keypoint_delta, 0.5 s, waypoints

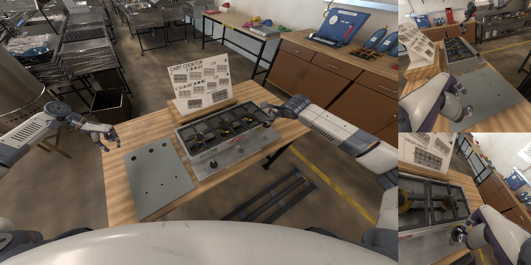R 370 522 483, 1 100 0, 24 -1 97, 2, tips 15 34 125, 16 56 126, 7 45 63, -10 42 56, -22 42 51. L -390 512 317, 24 87 -44, -88 0 -47, 17, tips 15 -24 124, 15 -69 126, 6 -43 74, -10 -40 66, -21 -39 60. Base. Head 0 52. Camera 1524, 0 79 62, 100 0 0

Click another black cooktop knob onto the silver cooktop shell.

R501501501500500505498500496t501510497i501491497m500499500r500500500l500500500 L501500501495501498503501502t500500500i500500500m500500500l500500500 B463568432
